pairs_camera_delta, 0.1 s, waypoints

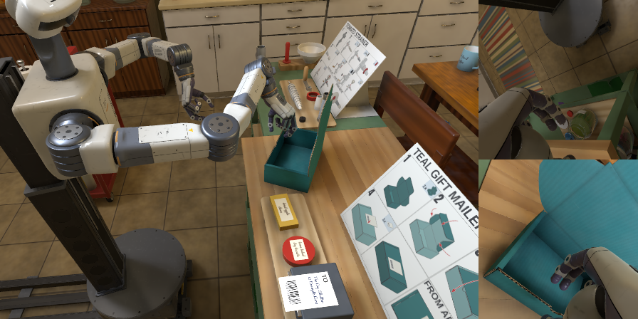R 141 -101 1083, -11 80 59, 92 31 -24, 41, tips 15 19 124, 24 75 125, 6 74 125, -10 40 66, -22 39 59. L -125 -184 1178, 78 54 33, 57 -82 -1, 41, tips 15 -19 124, 24 -75 125, 6 -74 125, -10 -40 66, -21 -39 60. Base. Camera 763, -4 -75 -66

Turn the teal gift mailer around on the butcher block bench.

R: position x=+1 y=+10 z=+7 rotation rx=+0.1 ry=+0.0 rz=+0.0 grip=-11 thumb thumb_x=+0 thumb_y=+9 thumb_z=+0 index index_x=+0 index_y=-8 index_z=+0 middle middle_x=+0 middle_y=-5 middle_z=+0 ring ring_x=+0 ring_y=+0 ring_z=+0 little little_x=+0 little_y=+0 little_z=+0 | L: position x=+1 y=+0 z=+0 rotation rx=+0.0 ry=-0.8 rz=-0.5 grip=-1 middle middle_x=+0 middle_y=+0 middle_z=+0 ring ring_x=+0 ring_y=+0 ring_z=+0 little little_x=+0 little_y=+0 little_z=+0 | base forward=-1 left=+0 turn_left=+0.0
